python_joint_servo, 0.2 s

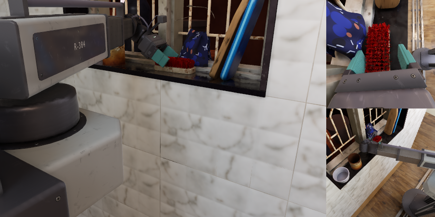R joints -27 136 121 -53 -102 -81, 666 154 1256, 17 -79 -59, -98 -21 0, 80. Torso joints 894. Base. Camera -168 -391 1425, 78 53 -33, 56 -83 1
arm.servo_j([-0.471, 0.136, 0.121, -0.920, -1.780, -1.411])
arm.gripper.move(0.080)
torso.move(0.894)
base.move(0.000, 0.000, 0.000)

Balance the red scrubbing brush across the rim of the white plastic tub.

arm.servo_j([-0.472, 0.132, 0.117, -0.918, -1.782, -1.409])
